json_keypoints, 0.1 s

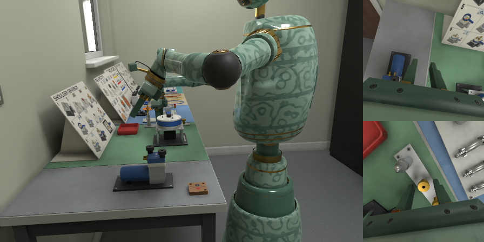R 555 -185 856, 0 0 -100, -6 -100 0, 44. L 477 347 1038, 56 13 -82, 24 -97 0, 28. Base. Camera 115 1210 1268, 21 -94 -28, -98 -21 -3
{"right": {"points": [555.1, -184.2, 976.2, 556.9, -152.7, 856.1, 553.1, -216.6, 856.3]}, "left": {"points": [410.3, 331.1, 1136.1, 482.8, 323.5, 1037.7, 471.3, 370.3, 1037.5]}, "base": [0.0, 0.0, 0.000]}

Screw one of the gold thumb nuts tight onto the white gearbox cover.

{"right": {"points": [555.4, -184.2, 976.7, 556.1, -172.5, 856.6, 554.7, -196.6, 856.7]}, "left": {"points": [410.3, 331.0, 1136.0, 482.8, 323.4, 1037.6, 471.3, 370.2, 1037.4]}, "base": [0.0, 0.2, 0.000]}
